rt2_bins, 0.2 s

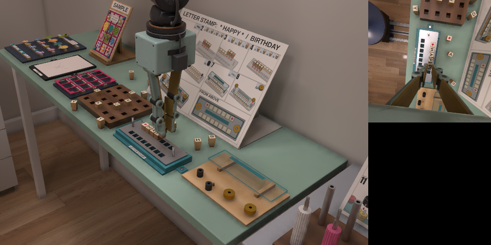R 818 -259 82, 0 0 -100, 100 -1 0, 16. Camera 269 -940 615, 57 64 -52, 76 -65 4

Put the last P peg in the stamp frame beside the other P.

0 128 128 118 128 128 128 238
